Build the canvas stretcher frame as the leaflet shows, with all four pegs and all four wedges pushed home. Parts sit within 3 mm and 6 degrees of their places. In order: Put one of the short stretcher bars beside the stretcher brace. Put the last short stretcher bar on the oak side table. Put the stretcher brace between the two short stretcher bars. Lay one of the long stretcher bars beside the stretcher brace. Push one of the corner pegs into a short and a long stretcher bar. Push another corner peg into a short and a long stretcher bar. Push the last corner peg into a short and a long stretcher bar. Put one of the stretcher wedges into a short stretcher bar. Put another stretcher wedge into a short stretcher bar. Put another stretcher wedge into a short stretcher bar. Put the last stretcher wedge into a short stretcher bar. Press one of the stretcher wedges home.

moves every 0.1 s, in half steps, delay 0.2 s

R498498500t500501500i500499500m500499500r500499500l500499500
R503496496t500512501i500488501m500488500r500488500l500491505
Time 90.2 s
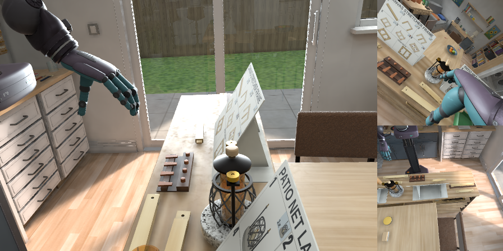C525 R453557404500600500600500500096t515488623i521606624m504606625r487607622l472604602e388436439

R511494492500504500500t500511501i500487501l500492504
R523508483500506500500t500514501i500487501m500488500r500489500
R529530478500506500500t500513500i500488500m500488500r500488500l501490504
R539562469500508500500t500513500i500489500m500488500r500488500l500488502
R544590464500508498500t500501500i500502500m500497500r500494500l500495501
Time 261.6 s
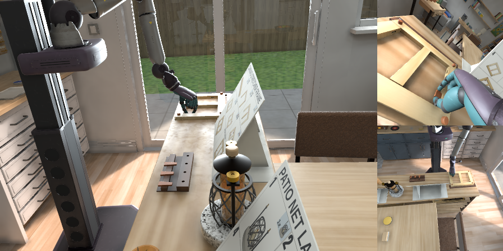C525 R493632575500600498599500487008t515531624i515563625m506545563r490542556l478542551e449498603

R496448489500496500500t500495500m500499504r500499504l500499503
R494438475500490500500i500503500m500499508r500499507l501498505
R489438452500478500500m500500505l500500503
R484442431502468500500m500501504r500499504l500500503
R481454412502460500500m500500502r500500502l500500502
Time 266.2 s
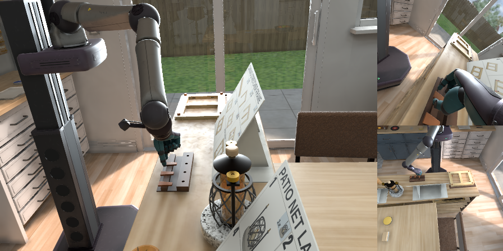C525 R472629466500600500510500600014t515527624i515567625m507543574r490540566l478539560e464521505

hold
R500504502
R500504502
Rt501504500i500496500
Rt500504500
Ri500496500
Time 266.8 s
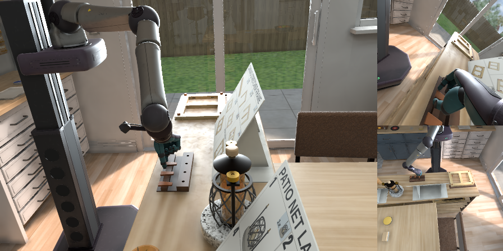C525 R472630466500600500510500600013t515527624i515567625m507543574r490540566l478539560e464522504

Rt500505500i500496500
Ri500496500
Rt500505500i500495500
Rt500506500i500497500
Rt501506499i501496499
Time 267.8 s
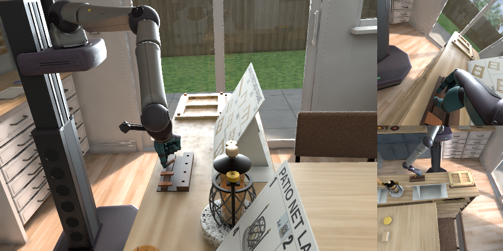C525 R472631466500600499510501599002t516532624i516555624m507544572r490540564l479540558e464522505

Rt500506499i501494499m500500497l500500498
Rt499502500i500497500m500500497r500501497l500501498
Ri500497499m500500497l500501498
hold
Rr500501499
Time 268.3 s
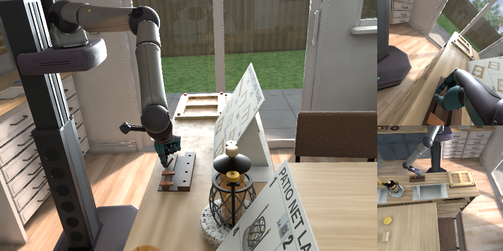C525 R472631466500600500510500600000t516537624i516555625m507544567r490541560l478540554e464523504

R498500502
R497500504
hold
hold
hold
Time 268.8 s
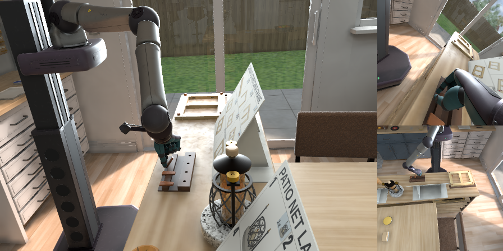C525 R472631466500600500510500600000t516537624i516554624m507544566r490542559l478541554e464523504

Ri500498499
Rt499500500i500501500m500500502r500499502l501500501
Rt499494500i499508501m499500505r500500503l501498503
Rt499491500i499512501r500500504l501498504
Rt499490501i499511501m500500502r500500504
Rm500500502r500500502l500500502
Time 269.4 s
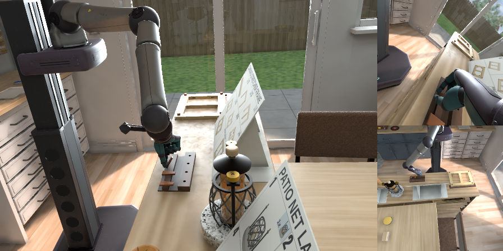C525 R472631466500600500510500600002t516534624i516558625m506544569r490541561l479539556e464523505

Rt500498500m500500502r500500502l500500502
hold
R498498502m500500502
R498492502m500500502r500499501
R498486502
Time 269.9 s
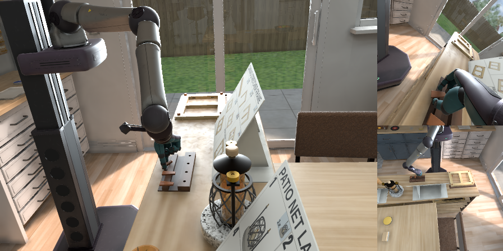C525 R472631466500600500510500600014t515527624i515567626m506544572r490541565l479539559e464523505

R498480500r500499501
R498480500
R498480500
R498480500
hold
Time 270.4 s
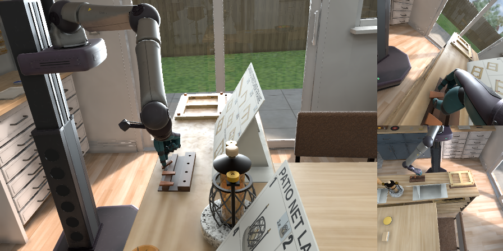C525 R472628466500600500510500600014t515527624i515567626m506544574r490540566l479539559e464521505

hold
R498496502
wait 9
Rt499496501i499505501
Rt500485502i499517502
Rt500472502i500526501
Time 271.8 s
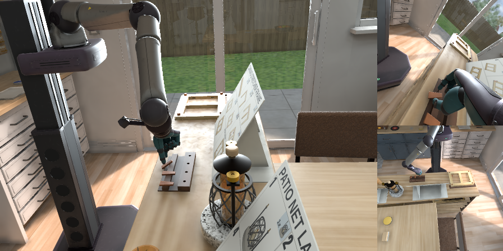C525 R472626466500600500510500600014t515527624i515567626m506544574r490540566l479539559e464519505

Rt501469499i501531497
Rt500475496i500522496
Ri500512497
hold
hold
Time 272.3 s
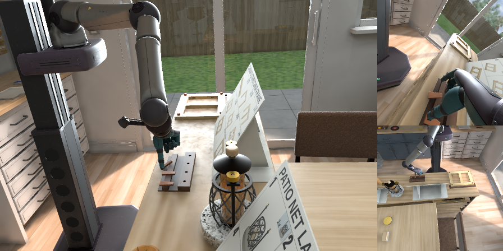C525 R472626466500600500510500600064t515494625i515602625m506544574r490540566l479539559e464519505

Rt500499500
hold
hold
R500498502500490500500t500509502i500496502
R501498504500478500500t500517501i500489502
R501498504500470500500t500515499i500488501
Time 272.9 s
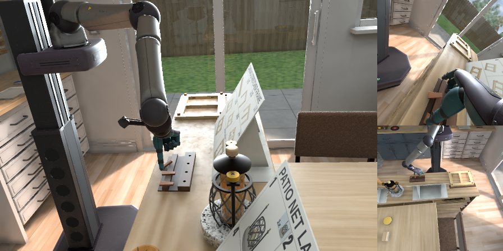C525 R472626466500600500510500600073t515487623i515606624m506544574r490540566l479539559e464519505

R501500504500468500500t500511495i500487496
R499500504500470500500t500510489i500489491
R499500504500472500500t501511485i501487483
R499498504500480500500t501510487i501489486
R500498502500488500500t501512492i501490491
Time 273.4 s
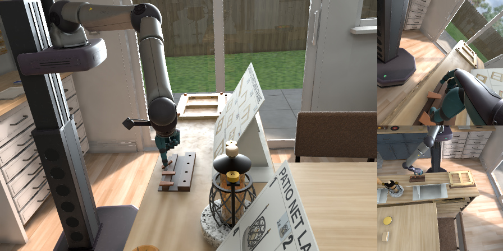C525 R473626466500600500491500600042t515508619i515586621m506544574r490540566l479539559e465521507

R500498502t501510497i501490498
Rt501505499i501495500
Ri500496500
Rt500499500
hold
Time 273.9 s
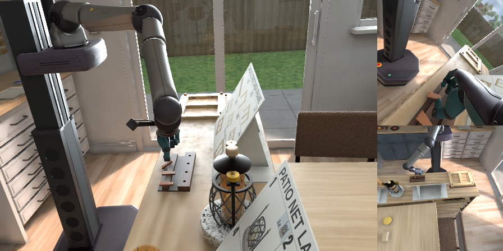C525 R473626467500600500482500598018t517524606i517570608m506544574r490540566l479539559e466522508

Ri500499500
R498504500500502500500t500503500
R496512499500508500500t500502499i500498499m500500499
R494524499500510500500t500502500i500499500m500499500
R496532501t500501500i500498500m500500499
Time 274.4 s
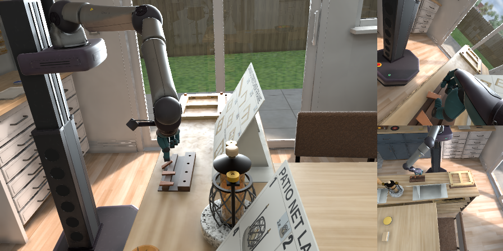C525 R473627467500600500483500599017t517524606i517568608m506544574r490540566l479539559e466522508

R496536501i500501501m500500501
R498534502i500501500
R498528500
R498522502
R498514502
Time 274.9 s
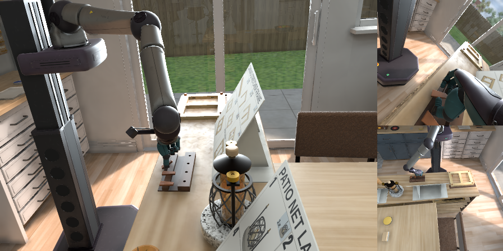C525 R472633467500600500487500599015t517526606i517568608m506543574r490540566l479539559e464527506

R498506502
hold
hold
Rt501505500i501495500
hold
Ri500495500
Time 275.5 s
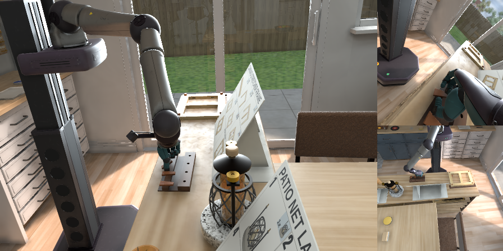C525 R472636467500600500487500599015t517526606i517568608m506543575r490540566l479539559e464529505

Ri500495500
Ri500495500
Rt500502500i501495500
Rt500503500i501495500
Rt500499500i500499500
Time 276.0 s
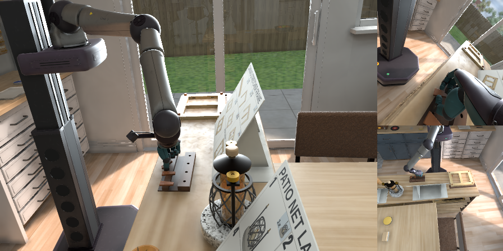C525 R472636467500600500487500599006t518531606i518560608m506543574r490540566l479539559e464529505

Rt500502498i500497498m500500498r500500499l500501499
Rt500503498m500500497r500500497l501500497
Rt500505498i501496498m500500497
Rm500500497r500500497l501500497
Rm500500497r500500497l500500497
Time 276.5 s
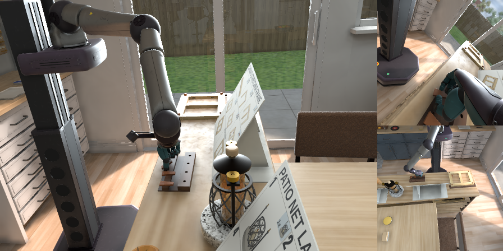C525 R472636467500600500487500599005t518531606i518559608m506544573r490540565l479539558e464529505

Rt500503498m500500497
Rm500500497r500500497l500501498
hold
Rm500500497r500501498l500501499
R498498502
R498496502
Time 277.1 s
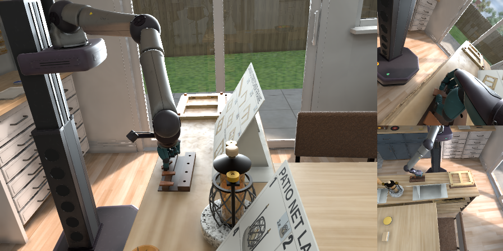C525 R472636467500600500487500599005t518532607i519560608m506544567r491540559l479540553e464529505

R500490502m500501499r499501499l500501499
R500484502
R498480502
R498476500
R498476500
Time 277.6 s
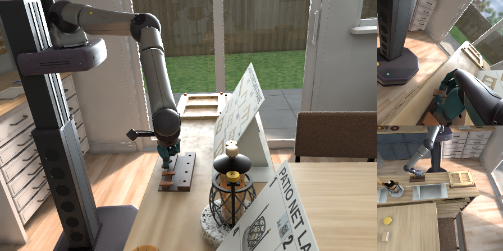C525 R472634467500600500487500599005t518532607i518560608m506545565r490541558l478541552e464528506

R498476500
R498482502
hold
hold
hold
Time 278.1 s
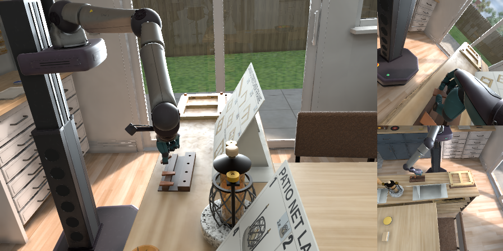C525 R472630467500600500487500599005t518532607i518560608m506545565r490542558l478541552e465525507

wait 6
R502500500503508508500
R506502501506514517500
R508502501508520525500
R508502499510520528500
R508502499512522528500
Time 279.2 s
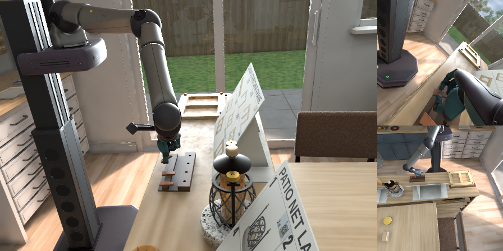C525 R473630467496600502490498600005t518532606i518560608m506545565r490542558l478541552e464526506

R508502499512522526500
R510504499510522526500
R510504501510522526500
R510504499510522528500
R508504501510520526500
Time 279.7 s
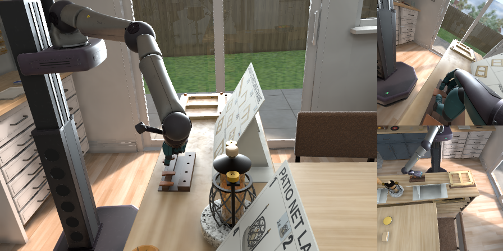C525 R474631467477597512507489599005t518532606i518560608m506545565r490542558l478541552e459534499

R504502501508514517500
R500500502505508509500
hold
hold
hold
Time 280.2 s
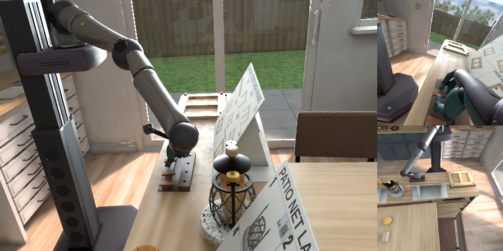C525 R476631467464591521521485597005t518532606i518560608m506545565r490542558l478541552e449545491

hold
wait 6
Re497494493
Re494488487
hold
Re490488482
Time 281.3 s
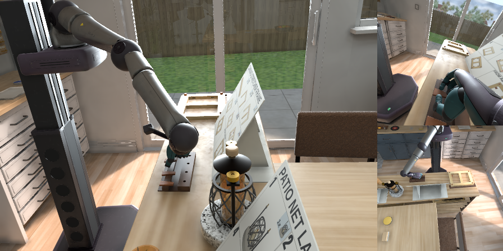C525 R476631467464591522521485597005t518532606i518560608m506545565r490542558l478541552e449545490

Re488488482
Re485488480
Re485490482
Re485494482
Re485496482
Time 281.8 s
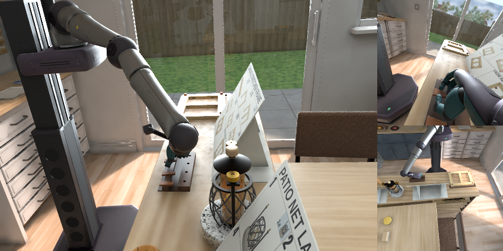C525 R476631467464591522521485597005t518532606i518560608m506545565r490542558l478541552e447542487

Re484498484
Re482498483
R500500502
R500502502
R500506502
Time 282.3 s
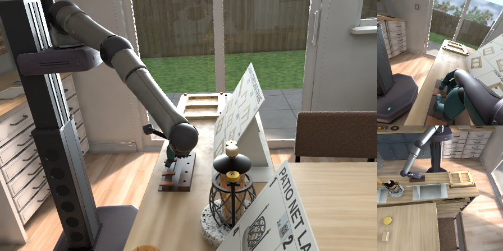C525 R476631467464591522521485597005t518532606i518560608m506545565r490542558l478541552e443541483

R500510502
R500510502
hold
hold
hold
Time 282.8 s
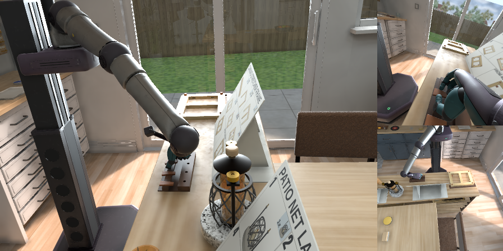C525 R476633467464591522521485597005t518532606i518560608m506545565r490542558l478541552e442546483

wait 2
Rt499501499i500497498
Rt500501500i500499500
Rt500498500i500502500
Rt500495501i500505500
Rt499492500i499509500m500499502r500500502l500500502
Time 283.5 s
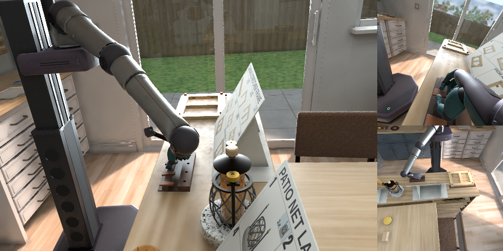C525 R476633467464591522521485597005t518532607i518560608m506545565r490542558l478541552e441547484

Rt499495500m500499505r500499504l500500503
Rm500499507l500499503
Rm500500506r500500504l500500503
Ri500500499m500500504r500501503l500500502
Rr500500502l500500502
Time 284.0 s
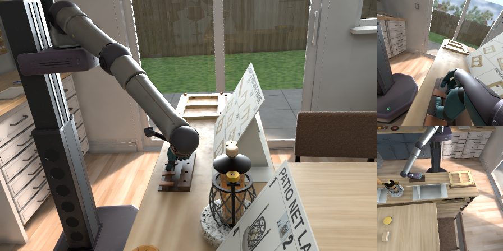C525 R476633467464591522521485597016t517525607i517569608m506543571r490541562l478540555e441547484

Rm500500502r500500502
hold
Rl501500501
Rr500499501
hold
R497494504l500499501
R497490504
R497482504
R498478502498498498500
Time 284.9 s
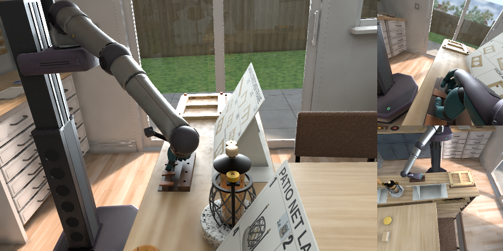C525 R476633467464591522521485597016t517525607i517568607m506543574r490540566l479540559e441546484

R496478501494498489500e522412491
R490478503489496480500e525382492
R485478504484496471500e527366496
R483478504482494469500e523374505
R483480504481494467500
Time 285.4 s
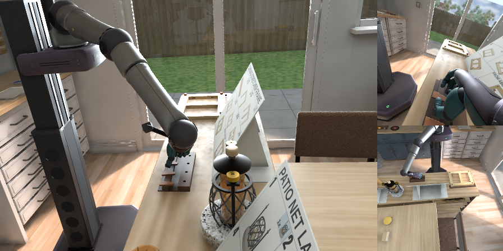C525 R476630467469593519519487597016t517525607i517568607m506543574r490540566l478539559e445533482

R483482504481494467500e514402516
R483482504483494467500e506412515
R485482506482494469500e501424510
R489486504e493448503
R493490503494498489500
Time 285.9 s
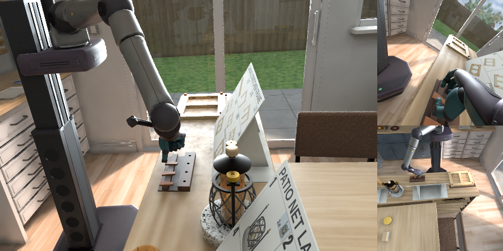C525 R474626467491599505513496599016t517525607i517568607m506543574r490540566l478539559e448509483

hold
R498498502
hold
hold
hold
